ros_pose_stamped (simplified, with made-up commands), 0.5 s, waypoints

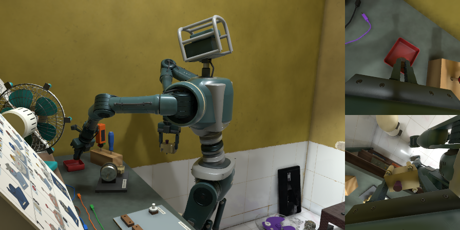R 221 -37 991, 0 0 -100, -100 -9 0, 73. L 666 140 920, 55 -14 -82, -24 -97 1, 11. Base. Camera -389 1312 1440, 40 -90 -19, -91 -41 3
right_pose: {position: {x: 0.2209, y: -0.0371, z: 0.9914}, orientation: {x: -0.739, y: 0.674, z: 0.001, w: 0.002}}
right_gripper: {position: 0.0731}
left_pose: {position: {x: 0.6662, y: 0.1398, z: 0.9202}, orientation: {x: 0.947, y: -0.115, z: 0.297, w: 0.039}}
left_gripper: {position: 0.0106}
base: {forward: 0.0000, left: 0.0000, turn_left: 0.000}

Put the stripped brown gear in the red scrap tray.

right_pose: {position: {x: 0.2208, y: -0.0370, z: 0.9917}, orientation: {x: -0.739, y: 0.674, z: 0.001, w: 0.002}}
right_gripper: {position: 0.0635}
left_pose: {position: {x: 0.6752, y: 0.1377, z: 0.9110}, orientation: {x: 0.947, y: -0.114, z: 0.298, w: 0.040}}
left_gripper: {position: 0.0083}
base: {forward: 0.0000, left: -0.0001, turn_left: 0.000}
